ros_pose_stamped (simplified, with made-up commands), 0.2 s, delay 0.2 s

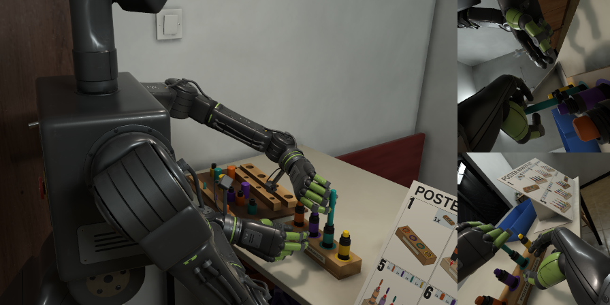R 441 87 846, 92 26 -28, 27 -96 -1, 32, tips 15 23 124, 23 70 126, 6 71 126, -10 40 66, -21 39 60. L 533 75 898, 62 -69 -36, 73 68 -6, 14, tips 17 -26 106, 18 -67 108, 6 -44 73, -10 -40 64, -22 -40 57. Base. Camera -63 -747 1405, 35 87 -36, 93 -37 2
right_pose: {position: {x: 0.4408, y: 0.0868, z: 0.8457}, orientation: {x: -0.793, y: -0.109, z: -0.594, w: 0.085}}
right_gripper: {position: 0.0322}
right_thumb: {thumb_x: 0.0150, thumb_y: 0.0233, thumb_z: 0.1243}
right_index: {index_x: 0.0234, index_y: 0.0704, index_z: 0.1256}
right_middle: {middle_x: 0.0060, middle_y: 0.0705, middle_z: 0.1255}
right_ring: {ring_x: -0.0099, ring_y: 0.0401, ring_z: 0.0664}
right_little: {little_x: -0.0213, little_y: 0.0390, little_z: 0.0597}
left_pose: {position: {x: 0.5334, y: 0.0753, z: 0.8982}, orientation: {x: 0.311, y: 0.765, z: -0.248, w: 0.507}}
left_gripper: {position: 0.0142}
left_thumb: {thumb_x: 0.0175, thumb_y: -0.0263, thumb_z: 0.1060}
left_index: {index_x: 0.0177, index_y: -0.0674, index_z: 0.1077}
left_middle: {middle_x: 0.0062, middle_y: -0.0437, middle_z: 0.0728}
left_ring: {ring_x: -0.0100, ring_y: -0.0402, ring_z: 0.0637}
left_little: {little_x: -0.0216, little_y: -0.0403, little_z: 0.0568}
base: {forward: 0.0000, left: 0.0000, turn_left: 0.000}

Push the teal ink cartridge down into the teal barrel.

right_pose: {position: {x: 0.4407, y: 0.0866, z: 0.8457}, orientation: {x: -0.793, y: -0.109, z: -0.594, w: 0.085}}
right_gripper: {position: 0.0323}
right_thumb: {thumb_x: 0.0151, thumb_y: 0.0230, thumb_z: 0.1243}
right_middle: {middle_x: 0.0060, middle_y: 0.0707, middle_z: 0.1256}
right_ring: {ring_x: -0.0099, ring_y: 0.0401, ring_z: 0.0665}
right_little: {little_x: -0.0211, little_y: 0.0390, little_z: 0.0602}
left_pose: {position: {x: 0.5212, y: 0.0882, z: 0.9077}, orientation: {x: 0.311, y: 0.765, z: -0.248, w: 0.507}}
left_gripper: {position: 0.0136}
left_thumb: {thumb_x: 0.0175, thumb_y: -0.0266, thumb_z: 0.1058}
left_index: {index_x: 0.0177, index_y: -0.0681, index_z: 0.1072}
left_middle: {middle_x: 0.0062, middle_y: -0.0432, middle_z: 0.0741}
left_ring: {ring_x: -0.0095, ring_y: -0.0401, ring_z: 0.0652}
left_little: {little_x: -0.0216, little_y: -0.0393, little_z: 0.0598}
